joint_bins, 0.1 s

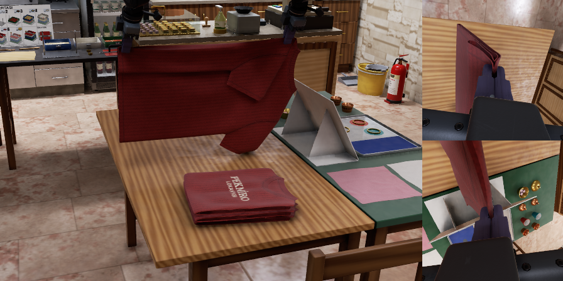R joints 96 1 -116 119 -73 -31 109, 377 15 477, 44 6 -90, 89 13 44, 5. L joints 98 20 114 114 72 -29 -129, 291 615 477, 42 18 -89, 90 6 43, 4. Torso joints 779. Base. Camera -1499 666 887, 90 -18 -39, -18 -98 2

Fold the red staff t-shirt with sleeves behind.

137 122 125 135 128 129 142 17 137 134 127 134 129 130 115 0 128 128 128 128
